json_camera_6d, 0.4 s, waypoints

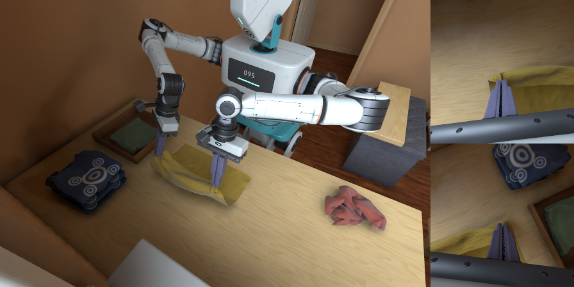R -199 30 776, -28 76 59, -42 -65 64, 2. L 3 114 666, -11 81 57, -85 -38 37, 2. Base. Camera 690, 0 -70 -71
{"right": {"position": [-0.199, 0.030, 0.776], "rotation": [-0.863, 0.066, -0.500, -0.419, -0.646, 0.638], "gripper": 0.002}, "left": {"position": [0.003, 0.114, 0.666], "rotation": [-0.519, 0.439, -0.734, -0.847, -0.379, 0.372], "gripper": 0.002}, "base": [0.000, 0.000, 0.000]}

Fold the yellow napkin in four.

{"right": {"position": [-0.167, 0.008, 0.816], "rotation": [-0.851, 0.088, -0.518, -0.448, -0.636, 0.628], "gripper": 0.001}, "left": {"position": [0.037, 0.094, 0.708], "rotation": [-0.522, 0.443, -0.729, -0.846, -0.382, 0.374], "gripper": 0.000}, "base": [0.000, 0.000, 0.000]}
